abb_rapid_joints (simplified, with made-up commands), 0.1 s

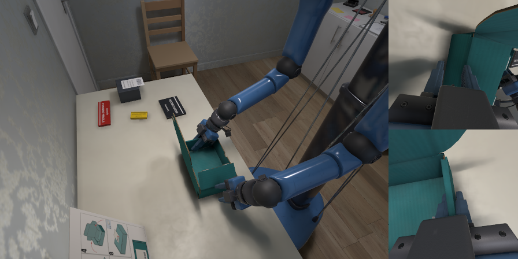R joints -18 -4 83 -13 -44 20, 515 -115 27, 60 2 -80, 7 -100 2, 13. L joints 8 -2 90 35 -75 -4, 485 149 77, 32 -52 -80, 7 -82 56, 36. Torso joints 801. Base. Camera 685 507 825, -18 -66 -73, -97 25 1
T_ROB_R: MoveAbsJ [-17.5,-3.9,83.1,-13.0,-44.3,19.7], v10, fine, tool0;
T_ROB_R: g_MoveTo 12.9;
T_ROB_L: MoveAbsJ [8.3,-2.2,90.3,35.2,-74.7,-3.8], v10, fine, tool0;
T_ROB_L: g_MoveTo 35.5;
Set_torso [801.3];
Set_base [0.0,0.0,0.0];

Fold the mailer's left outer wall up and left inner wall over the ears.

T_ROB_R: MoveAbsJ [-18.5,-3.7,81.1,-17.7,-42.2,23.7], v200, fine, tool0;
T_ROB_R: g_MoveTo 0.0;
T_ROB_L: MoveAbsJ [5.7,-3.5,92.3,35.6,-70.5,-1.2], v150, fine, tool0;
T_ROB_L: g_MoveTo 35.7;
Set_base [-0.1,0.2,0.0];
